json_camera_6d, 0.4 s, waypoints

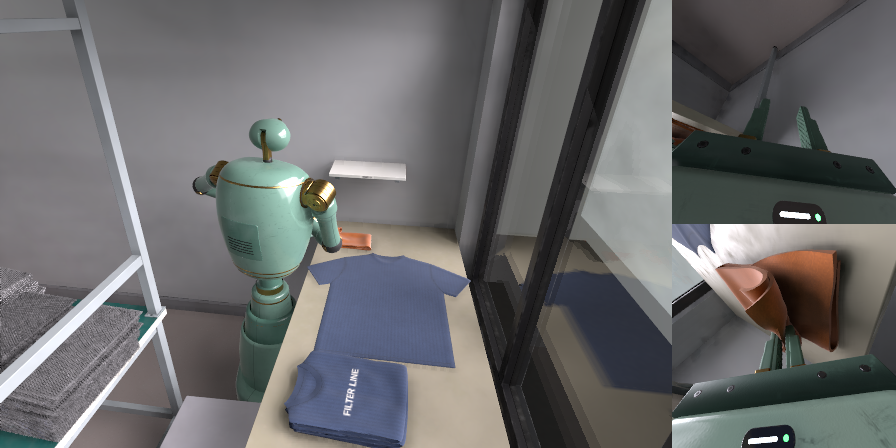R -15 42 2101, 77 43 46, -63 54 55, 7. L -327 30 2167, 34 69 64, -56 -39 73, 39. Base. Camera 1877, 1 -88 -47
{"right": {"position": [-0.015, 0.042, 2.101], "rotation": [0.012, 0.722, -0.692, -0.633, 0.541, 0.554], "gripper": 0.007}, "left": {"position": [-0.327, 0.030, 2.167], "rotation": [-0.756, 0.604, -0.252, -0.559, -0.395, 0.729], "gripper": 0.039}, "base": [0.000, 0.000, 0.000]}

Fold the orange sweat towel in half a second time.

{"right": {"position": [-0.015, 0.041, 2.100], "rotation": [0.010, 0.723, -0.691, -0.632, 0.540, 0.556], "gripper": 0.025}, "left": {"position": [-0.327, 0.030, 2.167], "rotation": [-0.756, 0.604, -0.252, -0.559, -0.395, 0.729], "gripper": 0.039}, "base": [0.000, 0.000, 0.000]}
